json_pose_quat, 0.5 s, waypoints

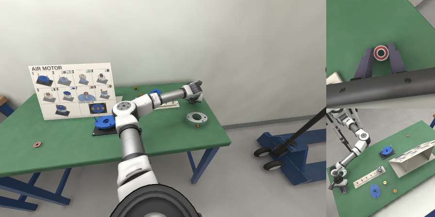R 849 -317 19, 53 -27 -80, -46 -89 0, 29. Camera 252 -13 545, 72 -12 -69, -16 -99 0
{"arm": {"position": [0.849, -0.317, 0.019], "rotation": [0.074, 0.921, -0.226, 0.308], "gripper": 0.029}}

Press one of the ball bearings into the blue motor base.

{"arm": {"position": [0.840, -0.277, 0.047], "rotation": [0.066, 0.926, -0.204, 0.310], "gripper": 0.000}}
